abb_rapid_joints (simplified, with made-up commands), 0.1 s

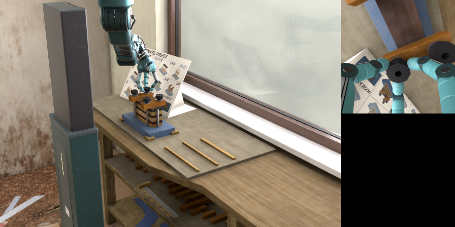R joints -58 46 52 -39 -109 -79, 406 396 198, 0 0 -100, -61 80 0, 33, tips 0 -25 152, 22 13 152, -22 13 152. Torso joints 788. Base. Camera -607 -1534 926, 48 80 -37, 86 -51 0
MoveAbsJ [-57.9,45.7,51.9,-39.2,-108.9,-78.8], v10, fine, tool0;
g_MoveTo 33.4;
Set_thumb [0.0,-24.7,151.7];
Set_index [21.7,12.5,152.3];
Set_middle [-21.9,12.7,152.4];
Set_torso [788.3];
Set_base [0.0,0.0,0.0];

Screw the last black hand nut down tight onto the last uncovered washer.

MoveAbsJ [-58.3,37.9,67.1,-39.8,-97.4,-104.6], v800, fine, tool0;
g_MoveTo 36.2;
Set_thumb [0.0,-26.7,151.7];
Set_index [22.0,13.2,152.2];
Set_middle [-23.4,13.4,152.3];
